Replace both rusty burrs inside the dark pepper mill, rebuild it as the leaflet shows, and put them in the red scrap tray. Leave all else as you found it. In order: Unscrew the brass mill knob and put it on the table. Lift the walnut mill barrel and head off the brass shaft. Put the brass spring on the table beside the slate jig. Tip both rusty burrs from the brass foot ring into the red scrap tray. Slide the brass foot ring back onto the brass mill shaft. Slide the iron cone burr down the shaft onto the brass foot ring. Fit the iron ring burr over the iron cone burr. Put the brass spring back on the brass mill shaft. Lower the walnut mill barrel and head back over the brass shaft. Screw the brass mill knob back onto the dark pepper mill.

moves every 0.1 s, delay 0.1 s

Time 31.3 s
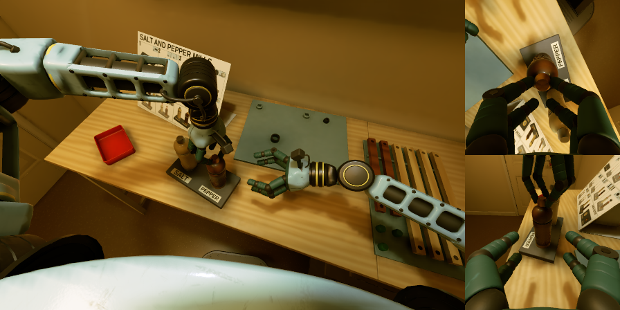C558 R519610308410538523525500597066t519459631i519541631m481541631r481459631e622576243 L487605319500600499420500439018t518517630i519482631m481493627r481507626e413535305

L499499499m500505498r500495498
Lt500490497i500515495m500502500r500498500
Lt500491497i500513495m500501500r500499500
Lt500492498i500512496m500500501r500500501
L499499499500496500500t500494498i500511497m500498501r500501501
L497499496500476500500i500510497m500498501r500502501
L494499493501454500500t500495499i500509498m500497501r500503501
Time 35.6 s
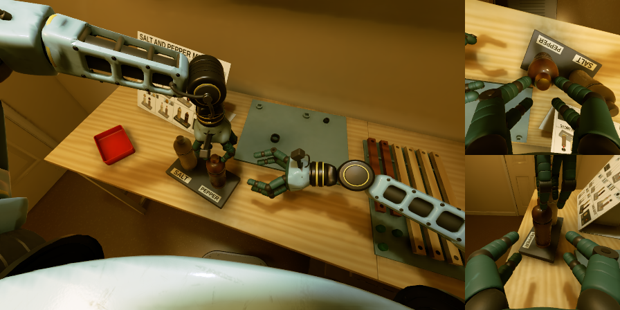C558 R519610308410538523525500597066t519459631i519541631m481541631r481459631e622576243 L491604320500600500401500515031t519524631i519476631m481477631r481523631e421523304

L509500494500564500500
L509499492500568500500
L507500490500569500500
L505499489500569500500e503505503
L502500488500570500500e501505502
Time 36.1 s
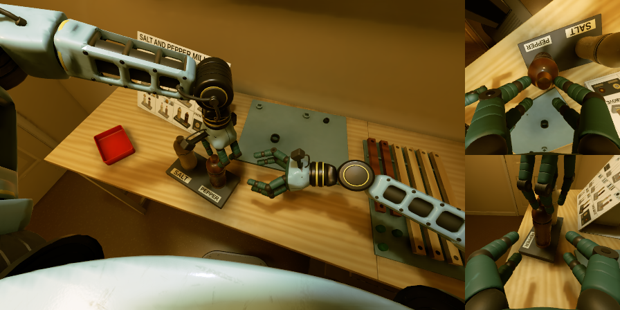C558 R519610308410538523525500597066t519459631i519541631m481541631r481459631e622576243 L494604318500600500445500584031t519524631i519476631m481477631r481523631e422525306

L500500487500570500500e498504501
L497500487500569500500
L495499488500569500500
L493499490500569500500
L491500491500569500500
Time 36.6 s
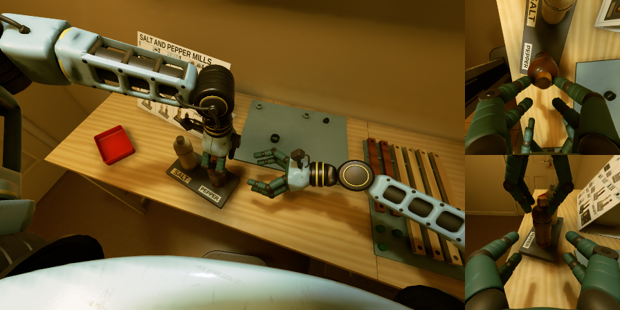C558 R519610308410538523525500597066t519459631i519541631m481541631r481459631e622576243 L494604313500600500546500589031t519524631i519476631m481477631r481523631e421528306

L490500493500570500500e489505497
L488500495500570500500e488504496
L488500497500570500500e489505496
L488500500500569500500e487506496
L489500502500569500500e488506496
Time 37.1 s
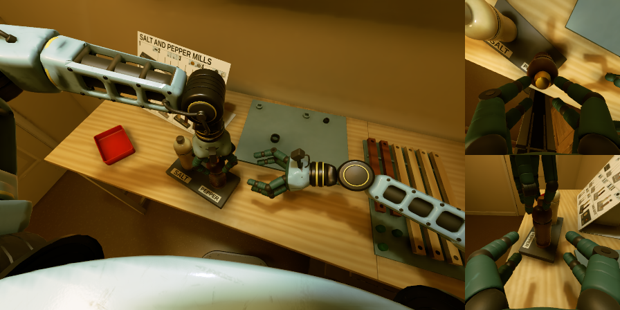C558 R519610308410538523525500597066t519459631i519541631m481541631r481459631e622576243 L490604311500600500600500493031t519524631i519476631m481477631r481523631e415531305

L489499504500569500500e489506496
L490499506500569500500e492507497
L492499508500569500500e492504497
L495500510500570500500
L497500510500570500500
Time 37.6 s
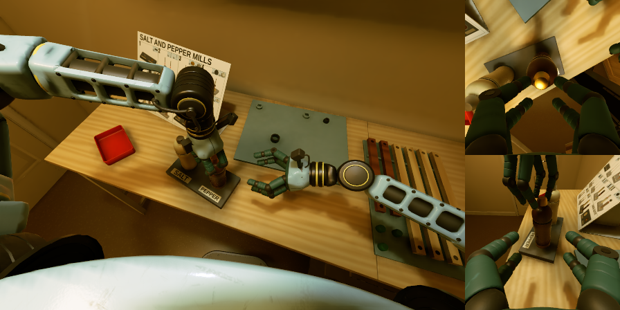C558 R519610308410538523525500597066t519459631i519541631m481541631r481459631e622576243 L486604313500600500552500415031t519524631i519476631m481477631r481523631e412533303

L499500510500570500500
L501500510501569500500
L504499510501569500500e507503504
L506500508500566500500t500495500i500506500m500504501r500495500e509501505
L505500504500546500500
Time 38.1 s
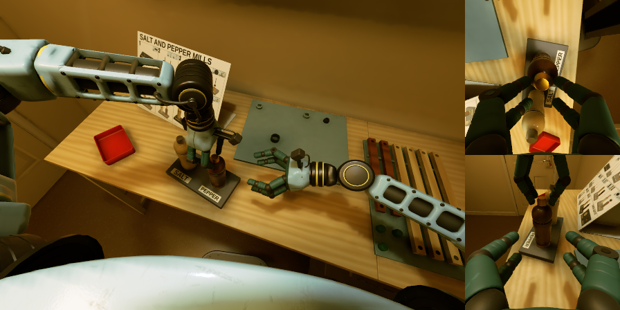C558 R519610308410538523525500597066t519459631i519541631m481541631r481459631e623576243 L486604318500600500443500418031t519524631i519476631m481477631r481523631e413535304

L502500501500524500500t500495500m500504500r500495500
Lt500499500r500498500
L499499499t500495498i500508497m500508497r500492497
Lt500490497i500516494m500515495r500486495
Lt500488495i500519492m500517493r500483493
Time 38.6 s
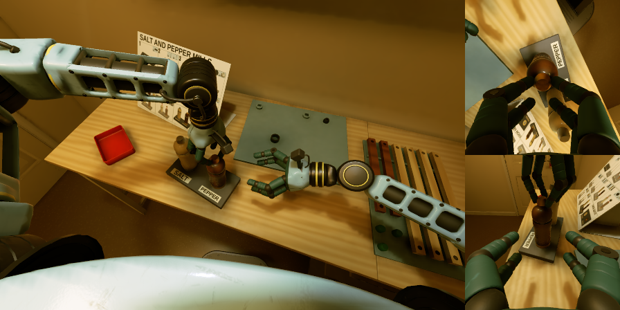C558 R519611308410538523525500597066t519459631i519541631m481541631r481459631e622576243 L487605319500600500420500439020t519518631i519482631m481484630r481515630e413535305

Lt500490496i500517493m500511495r500489495
Lt500490497i500516495m500505499r500495499
Lt500492498i500514495m500501500r500499500
Lt500493498i500512496m500500501r500500501
Lt500494499i500511497m500499501r500501501
L499499499500496500500t500496499i500507498m500496502r500504502
L497499496500476500500t500497499i500506498m500495502r500505502
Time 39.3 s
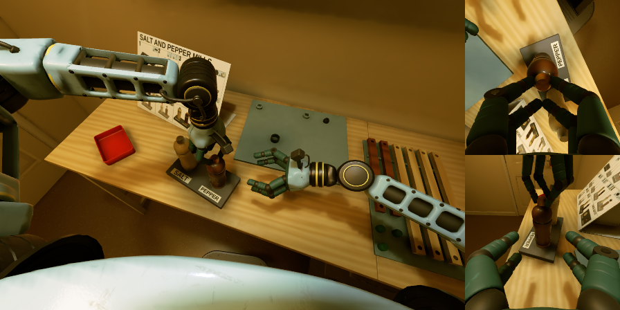C558 R519611308410538523525500597066t519459631i519541631m481541631r481459631e622576242 L487605319500600500421500438019t519517631i519483631m481492628r481508628e413535305

L494499493500454500500i500505499m500494502r500506502
L493499490500439500500t500498499i500504498m500495501r500505501
L494499489500433500500i500503499m500496501r500504501e495495496
L497500488500431500500e497493497
L500500488500430500500t500496499i500507498m500502499r500498499
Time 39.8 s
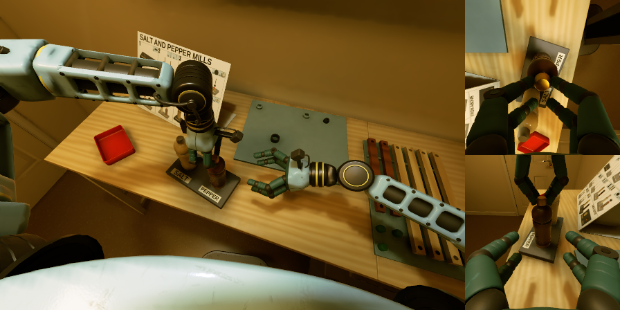C558 R519610308410538523525500597066t519459631i519541631m481541631r481459631e622576243 L485604316500600500494500400020t519518631i519482631m481485630r481514630e411534303

L503499488500430500500t500495499i500509497m500505499r500495499
L504499488500430500500i500510496m500505498r500495498
L506499489500431500500i500510497e506493502
L508499491500431500500i500508498m500501500r500500499
L510499494500431500500t500496499i500506498m500498501r500502501
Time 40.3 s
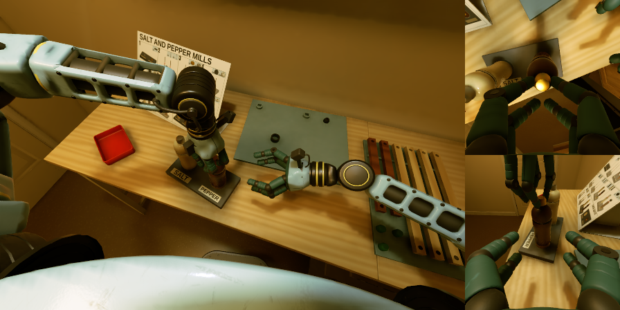C558 R519610308410538523525500597066t519459631i519541631m481541631r481459631e622576243 L487604311500600500584500446019t519518631i519483631m481490629r481510628e413531304

L511499496500430500500t500497499m500497501r500503501
L511499498501430500500i500505498m500497501r500503501e513495505
L511500500501430500500t500498499i500504499m500497501r500503501e513493504
L510500503501431500500e512491503
L509499505500431499500t500497499i500506498m500499500r500500501
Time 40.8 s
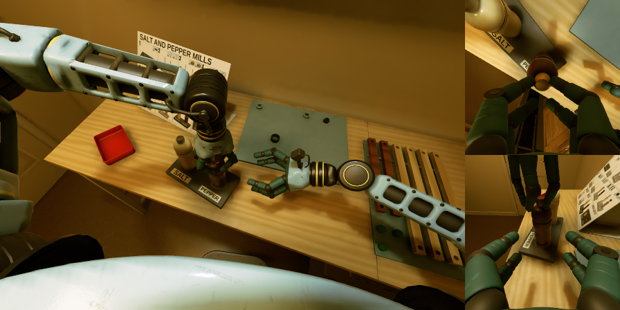C558 R519610308410538523525500597066t519459631i519541631m481541631r481459631e622576242 L492604311499600500593500537020t519518631i519482631m481487630r481513630e418530306

L508499507500431499500t500496499i500508497m500502499r500498499
L506499508500430500500t500495499i500509497m500503499r500496499
L504499509500430500500m500503499
L501499510500430500500e506493500
L499499510500431500500i500507498r500500499e503492499
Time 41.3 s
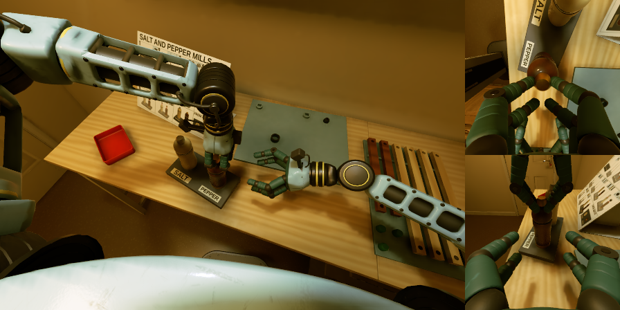C558 R519610308410538523525500597066t519459631i519541631m481541631r481459631e622576242 L495604315500600500503500600019t519518631i519483631m481489629r481510629e422527306

L496499510501431500500t500496499i500506498m500499500r500502500e502492498
L494499509500431500500t500497499i500505499m500498501r500503501e499493497
L492499508500430500500m500497501
L490499506500430500500r500502501
L490499504500434500500t500498499i500504499m500499500
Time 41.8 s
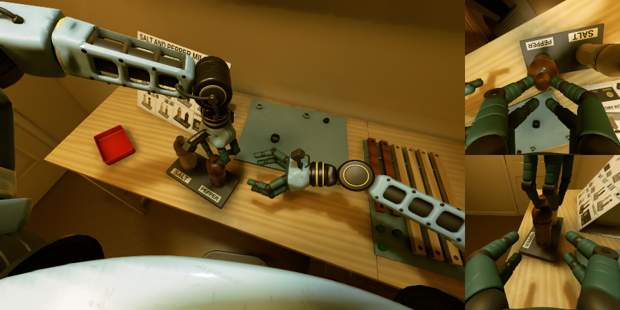C558 R519610308410538523525500597066t519459631i519541631m481541631r481459631e622576243 L493604319500600500414500552019t519518631i519482632m481487630r481513630e422524305

L492500501500454500500t500499500i500501500m500501500r500499500
Lt500501500i500499500m500500499r500500499
Lt500503500i500497500m500498500r500503500
Lt500505500i500495500m500495500r500505500
Lt500506500i500495499m500492501r500508501
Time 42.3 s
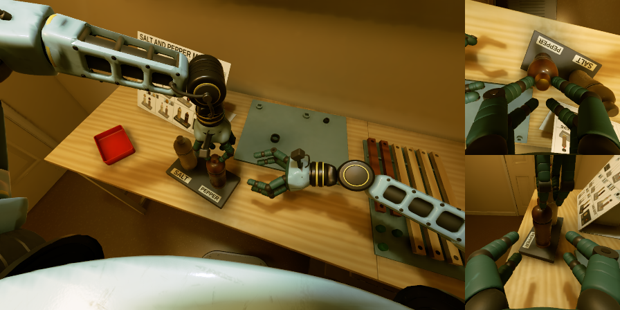C558 R519610308410538523525500597066t519459631i519541631m481541631r481459631e622576243 L491604320500600499401500514024t519520631i519480632m481486629r481514630e421523304

Lt500503500m500493501r500507501
Lm500494501r500506501
hold
hold
hold
L503499498500523500500i500501500
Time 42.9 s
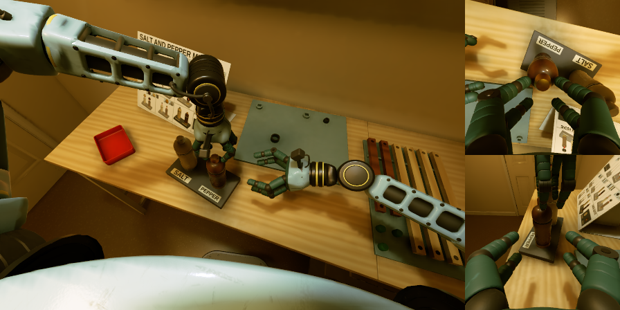C558 R519610308410538523525500597066t519459631i519541631m481541631r481459631e622576243 L491604320500600499401500514032t519524631i519476631m481477631r481522631e421523304

L507499497500546500500r500501500
L509499495500563500500e507506505
L509500493500568500500e506505504
L507500490500569500500e503504503
L505500488500570500500
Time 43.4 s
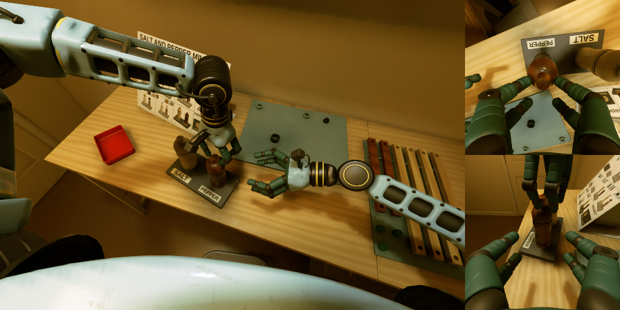C558 R519610308410538523525500597066t519459631i519541631m481541631r481459631e622576243 L493604319500600499429500570031t519524631i519477631m481477631r481523631e422524306

L502499488500570500500
L500499488500570499500
L497500488500569499500
L495500488500569500500e494506500
L493500489500569500500e493505499
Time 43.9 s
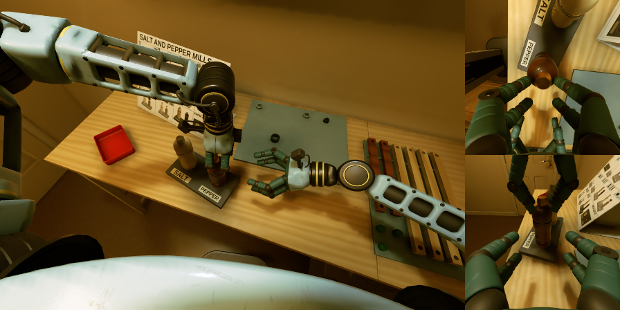C558 R519610308410538523525500597066t519459631i519541631m481541631r481459631e622576243 L494604314500600500537500593031t519524631i519477631m481477631r481523631e421528306

L492499491500569500500e491504498
L490500492500569500500e489505497
L488500495500569500500e488505496
L488500497500570500500e487506496
L488499500500570500500e487506496
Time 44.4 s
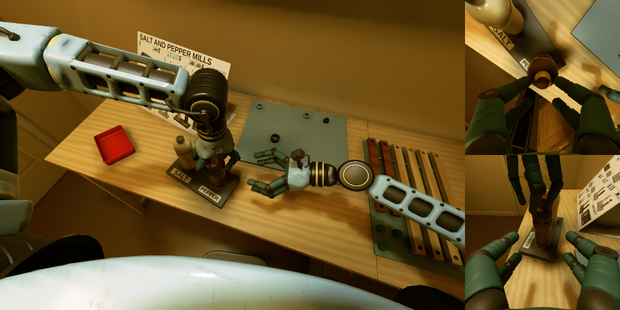C558 R519610308410538523525500597066t519459631i519541631m481541631r481459631e622576243 L491604311500600500599500514031t519524631i519477631m481477631r481523631e416530305

L489500502500570500500e488506496
L489500504500569500500e489506496
L490500506500569500500e492507497
L492499508500569500500e494507498
L495499510500570500500e496505499
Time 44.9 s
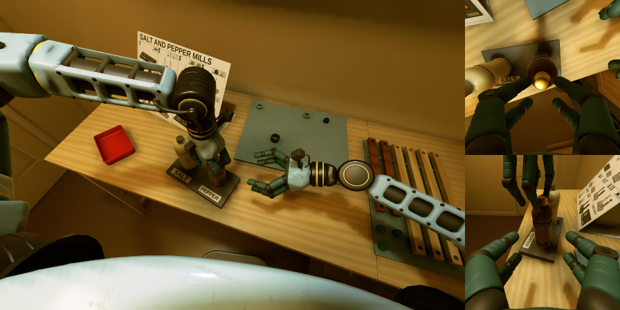C558 R519610308410538523525500597066t519459631i519541631m481541631r481459631e622576243 L486604312500600500561500421031t519524631i519477631m481477631r481523631e412533303

L497500511500570500500e497505500
L499500510500570500500e500504501
L501500510501569500500e502503502
L504499509501569500500
L506499508501566500500t500495500i500504500m500504500r500496500
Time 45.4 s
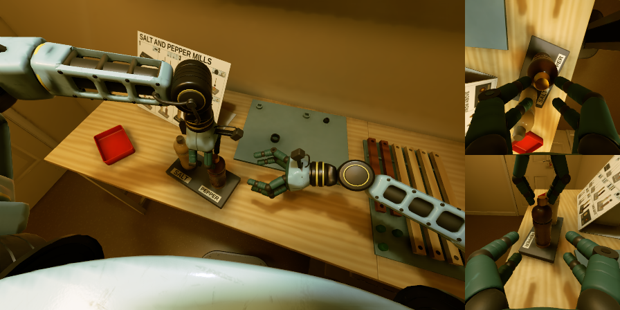C558 R519610308410538523525500597066t519459631i519541631m481541631r481459631e622576243 L485604317500600500470500404031t519524631i519477631m481477631r481523631e411534303

L505500505500546500500
L502500502500524500500t500495500i500504500m500504500r500496500
Lt500495500i500504500m500504500r500496500
Lt500495500i500504500m500504500r500496500
Lt500500499i500499500m500504500r500496500
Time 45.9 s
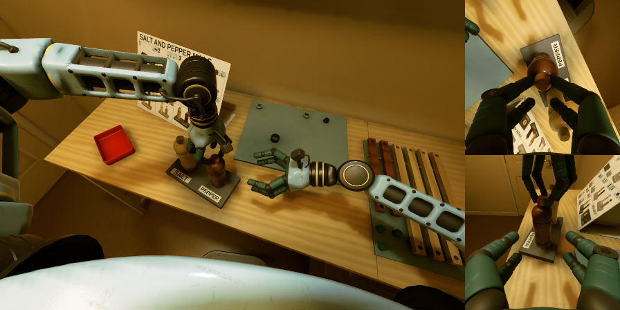C558 R519610308410538523525500597066t519459631i519541631m481541631r481459631e622576243 L487604319500600500420500440021t519518631i519481631m481482631r481519631e413536305

Lt500495498i500507498m500505498r500495498
Lt500487494i500519492m500516493r500484493
Lt500480492i500529486m500524487r500475487
Lm500520489r500479489
Lt500483493i500527488m500513494r500487494
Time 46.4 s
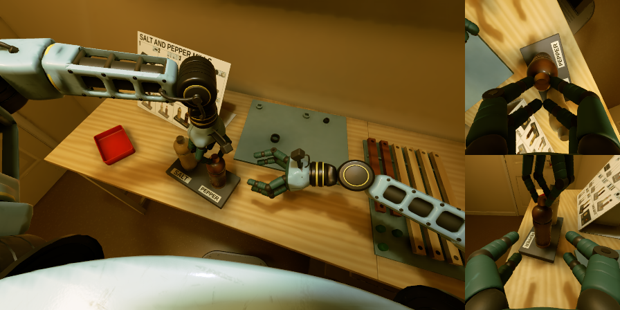C558 R519610308410538523525500597066t519459631i519541631m481541631r481459631e622576243 L487604319500600500420500440018t519516630i519482631m481494626r481506626e413536305

Lt500485494i500525489m500511495r500489495
Li500524490m500510496r500490496
Lt500486495i500522491m500509496r500491496
L499499498500496500500t500488496i500521492m500507497r500493497
L497499496500476500500i500520492m500506497r500494497
L495499493500454500500t500489496i500519493m500505497r500495497
L494499491500438500500t500489496i500517493m500504498r500496498e494494496
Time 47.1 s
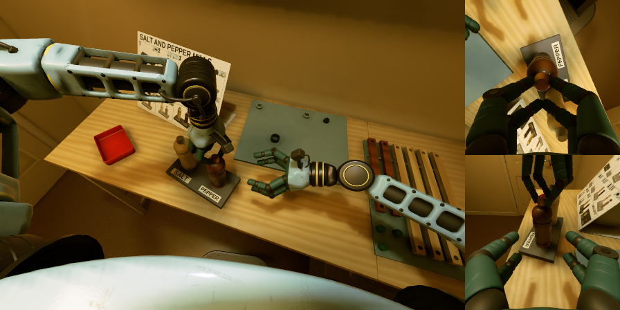C558 R519610308410538523525500597066t519459631i519541631m481541631r481459631e622576242 L487604319500600500431500428018t519516631i519482631m481494627r481506627e412536304

L495499489500433500500t500490496r500497498
L497499488500431500500t500490497i500516494m500503499
L500499487500431499500
L502499488500430499500r500497499e503496500
L504499488500430500500e504493501
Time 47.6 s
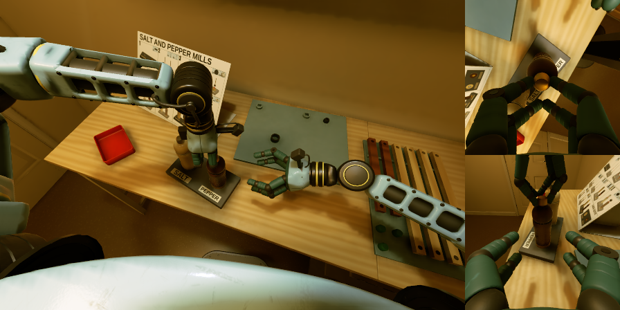C558 R519610308410538523525500597066t519459631i519541631m481541631r481459631e622576243 L486604314500600501525500403018t519516631i519482631m481494627r481507627e411533303

L506499490500430500500e509494503
L508499491500430500500t500491497i500515495m500502499r500498499e510495504
L510500494500430500500i500514495m500501499e510493504
L510500495500431499500t500492497r500499499
L511499498500431500500
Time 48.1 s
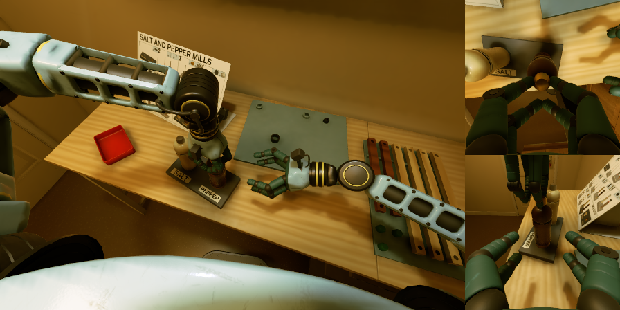C558 R519610308410538523525500597066t519459631i519541631m481541631r481459631e622576243 L488604311500600500594500465018t519516631i519482631m481494627r481507627e414531304

L510499500500431500500
L510499503500430500500t500491497i500515494m500502499r500497499e513494504
L509499505500430500500i500516494m500503499e512493503
L508499507500430500500t500490497i500517494m500504499r500496499e510492502
L506499508501430500500
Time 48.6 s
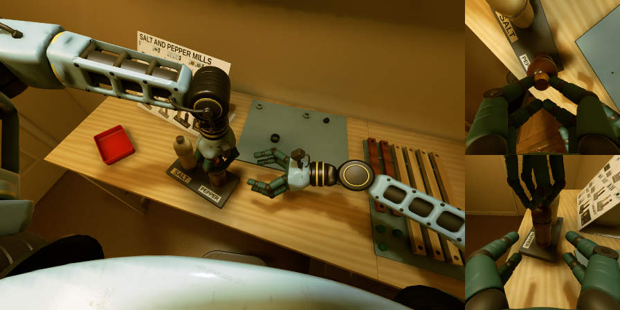C558 R519610308410538523525500597066t519459631i519541631m481541631r481459631e622576242 L494604312500600500570501572018t519516631i519482631m481493627r481507627e421528306

L504500509501431500500i500516494m500503499
L501500510501431500500
L498500510500431499500t500491497i500514495m500501499r500499499
L496499510500430499500t500492497i500513495e501493498
L494499509500430500500i500512496m500500499r500500499e500491497
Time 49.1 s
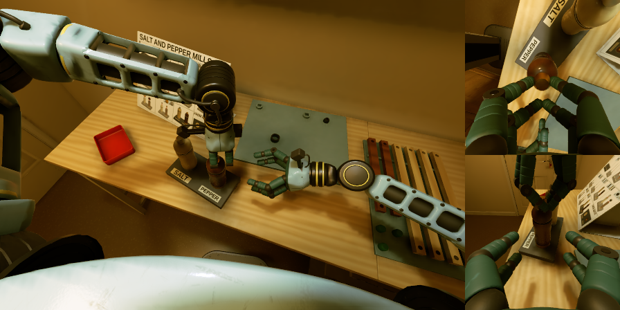C558 R519610308410538523525500597066t519459631i519541631m481541631r481459631e622576243 L495604317500600500472500596018t519516631i519482631m481493627r481507627e422526306

L492499508500430500500m500499500e499491496
L491499506500431500500i500513495m500501500r500499500
L490499504500435500500t500491497i500515494m500503499r500497499
L492497501500454500500t500490496i500516493m500504498r500496498
L495494500i500516494r500496499
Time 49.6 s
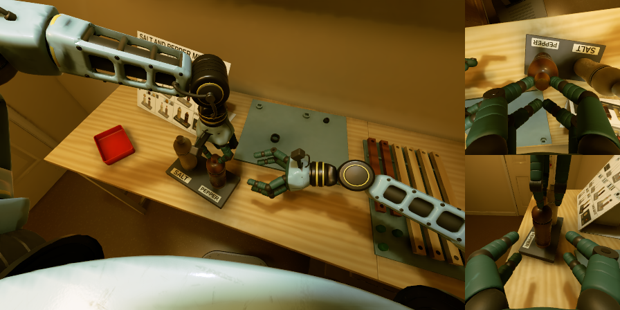C558 R519610308410538523525500597066t519459631i519541631m481541631r481459631e622576243 L491604320500600500403500526018t519516631i519482631m481493627r481507627e421522304

L498494499500492500500m500503499r500497499
Lm500503499
hold
hold
L500491499500501500500
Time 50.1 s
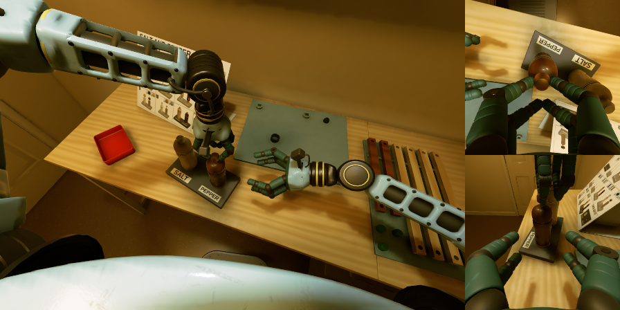C558 R519610308410538523525500597066t519459631i519541631m481541631r481459631e622576243 L491602320500600500401500513018t519516631i519482631m481494627r481507627e420522304

L500483501500504500500
L502484510500516500500
L504493520500531500500
L506503528500546500500
L506510534501554500500
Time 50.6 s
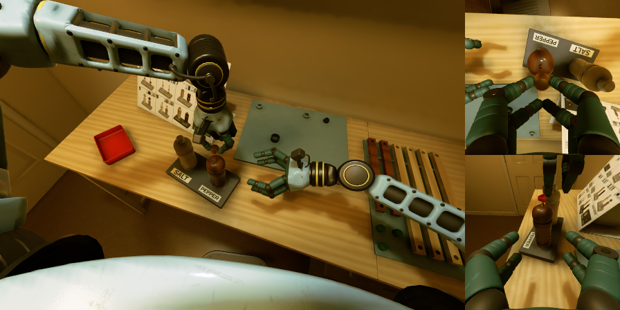C558 R519610308410538523525500597066t519459631i519541631m481541631r481459631e622576243 L492598326500600499410500544018t519516631i519482631m481494627r481507627e422523305

L505513535501558500500e514517511
L504514534501560500500e514517510
L503514533501560500500e514516509
L502514532501560499500
L500514532501560499500
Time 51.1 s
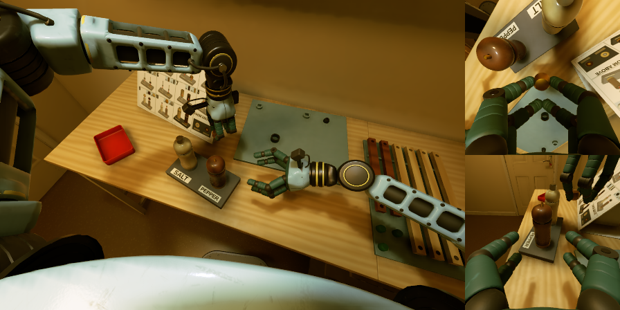C558 R519610308410538523525500597066t519459631i519541631m481541631r481459631e622576242 L494604340500600499469501595018t519516631i519482631m481494627r481507627e426529308

L499517531501559499500
L497529528501552500500
L497544522501542500500
L497559514502527500500
L498567506
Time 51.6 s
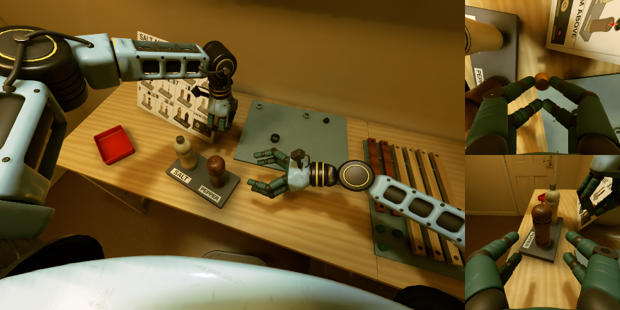C558 R519610308410538523525500597066t519459631i519541631m481541631r481459631e622576242 L494619353500600499548501588018t519516631i519482631m481494627r481507627e433542312

L498565501
L499556499501501499500
L499542498t500491497i501517493r500497498
L499529498
L499519499
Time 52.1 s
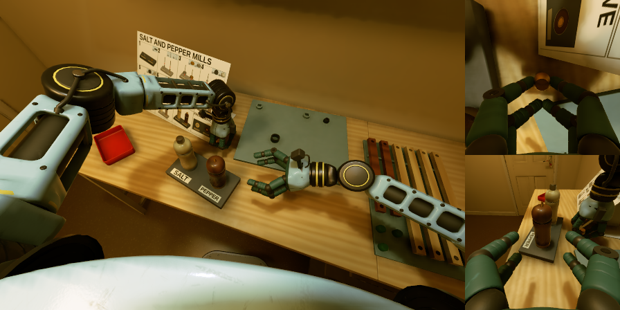C558 R519610308410538523525500597066t519459631i519541631m481541631r481459631e622576242 L493642353500600499551501586018t519516631i519482631m481494627r481507627e437554312

L499514499501500500500t500493498i500513495r500497499
L500509499t500497499i500504499m500501500r500499500
Lt500501500i500499500m500499500r500501500
Lt500503500i500497500m500497500r500503500
Lt500505500i500495500m500495500r500505500
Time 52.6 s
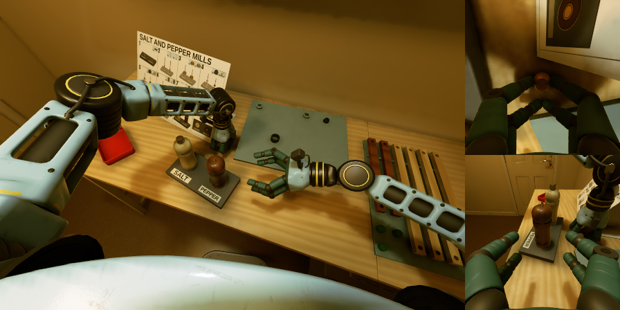C558 R519610308410538523525500597066t519459631i519541631m481541631r481459631e622576242 L494646353500600500551500586021t519518631i519481631m481493627r481508627e438557312

Lt500508500i500492500m500487502r500512502
Lt500506500i500495500m500486503r500513503
Lt500503500i500498500m500488503r500511503
Lr500508502
Lm500496501
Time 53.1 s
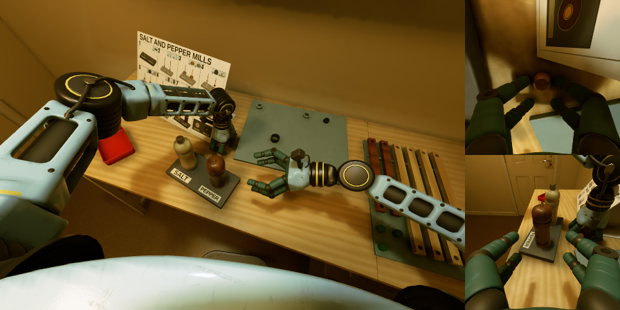C558 R519610308410538523525500597066t519459631i519541631m481541631r481459631e622576242 L493646353500600500551500586035t519525631i519474631m481478630r481522630e438557312

hold
hold
L499492499
L499482499
L499466499e493479501
L499452499
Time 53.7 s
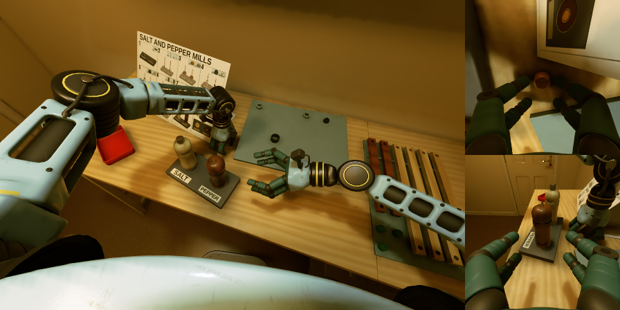C558 R519610308410537523525500597066t519459631i519541631m481541631r481459631e622576242 L493643353500600500551500586035t519525631i519475631m481476631r481524631e437553312

L499441498
L499435497t500506500i500494500m500493500r500507500
L499433493500499500500t500512500i500488500m500487500r500513500
R498500499 L498435485499497500500i500489500
R494506500 L497443471499493500500
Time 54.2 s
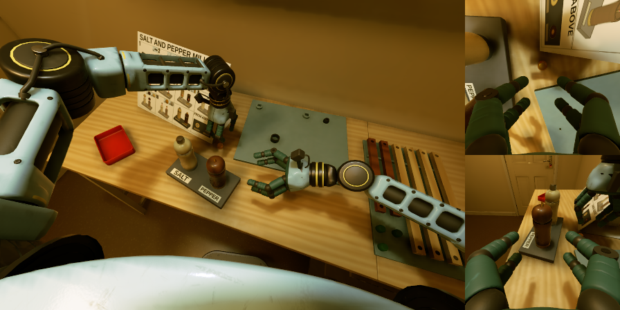C558 R519611308410537523525500597066t519459631i519541631m481541631r481459631e622576242 L493617352501600501551499586049t519533631i519468631m481468631r481532631e430539311

R488513502 L495453456499490500500
R479524505 L494465444499488501500e476474487
R471533507 L493474438499487501500e479477487
R466539508 L493483437498487500500
R466540508 L493490440498488500500
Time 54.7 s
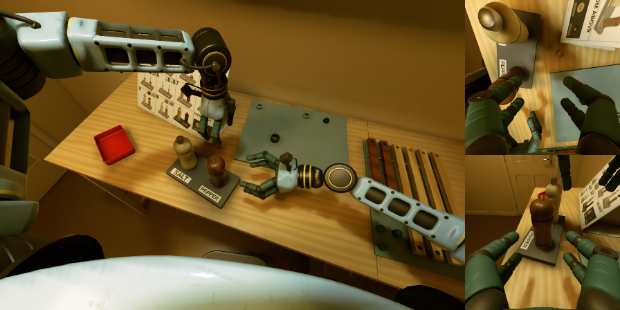C558 R513618310410537523525501597066t519459631i519541631m481541631r481459631e618583246 L492600335500600502538498592058t519537631i519463631m481463631r481537631e421529307

R471534506 L495495451498490500500
R478525505e481515513 L496499465498493500500
R488514502 L499500480
R495507501
L500500496
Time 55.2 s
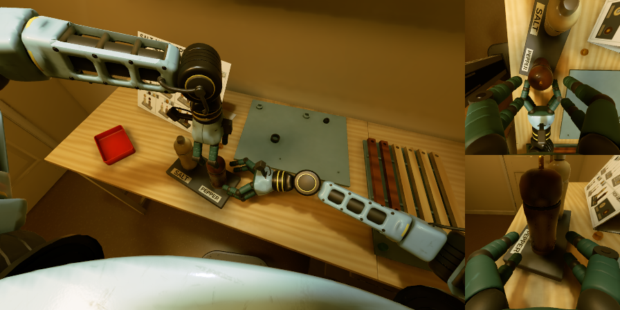C558 R501632313410537523525501597066t519459631i519541631m481541631r481459631e608593253 L490597316501600501525499597058t519537631i519463631m481463631r481537631e416526304

hold
hold
R494503501 L500507499
R488507502 L500515500
R480511505 L500526501
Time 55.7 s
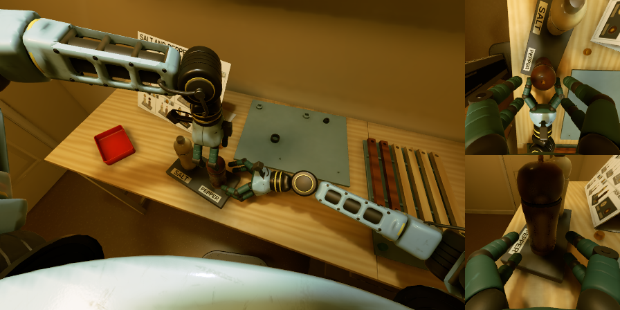C558 R499633314410538523525500597066t519459631i519541631m481541631r481459631e606594254 L490600315501600500525500597058t519537631i519463631m481463631r481537631e416527304

R475511506 L499534500
R475509506 L499539499
R478505505 L499539499e509515507
R486503502 L500533499
L500525499501500500500
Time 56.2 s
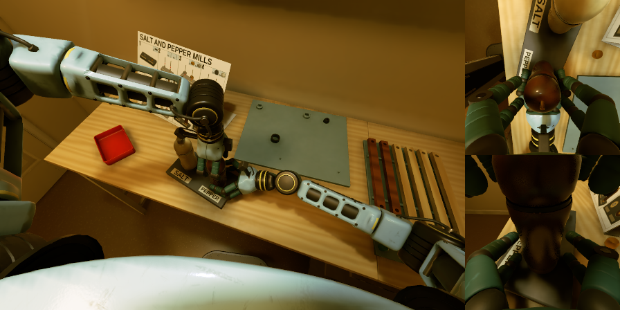C558 R490637316410537523525501597066t519459631i519541631m481541631r481459631e600597258 L490614316500600499525501597058t519537631i519463631m481463631r481537631e418532306

L500515498
hold
hold
R499499499t500506500i500494500m500494500r500506500 Lt500494500i500506500m500506500r500494500
Rt500512500i500488500m500488500r500512500 Lt500488500i500512500m500512500r500488500
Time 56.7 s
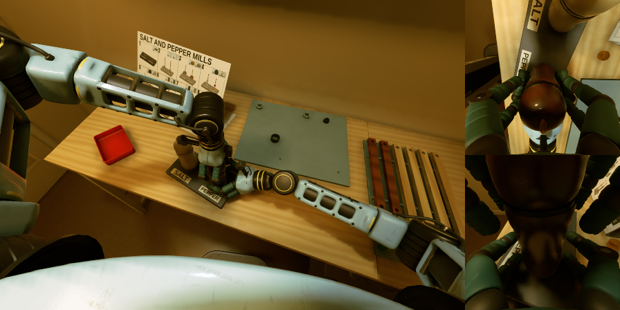C558 R490637316410538523525500597064t519460631i519540631m481540631r481460631e598598259 L490619316500600500525500597056t519536631i519464631m481464631r481536631e420535307

Rt500512500 Lt500488500i500512500m500512500r500488500
Rt500507500 Lt500494499i500510498m500510499r500490499
Rt500505499i500491498m500491498r500510498 Lt500487496i500521494m500522494r500478494
Rt500514496i500478493m500476493r500525493 Lt500480492i500531487m500533487r500467487
Rt500523492i500466486m500463485r500537485 Lt499482494i500528490m500529489r500470489
